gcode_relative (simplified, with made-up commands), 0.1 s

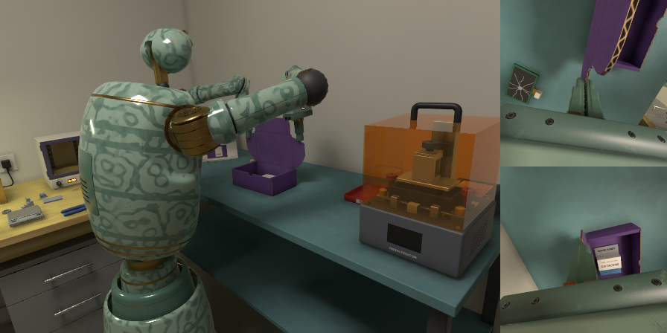R 578 -101 198, 6 -3 -100, -99 -13 -5, 0. L 538 167 184, 7 -11 -99, -99 -15 -5, 2. Base. Camera -210 -938 435, 53 80 -28, 82 -57 -7

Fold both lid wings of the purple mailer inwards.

T1 G91 G1 X-2.1 Y-0.7 Z-0.1 A0.0 B0.0 C-3.1 S0.0
T2 G91 G1 X-1.2 Y-0.5 Z0.0 A0.0 B0.0 C3.0 S0.4
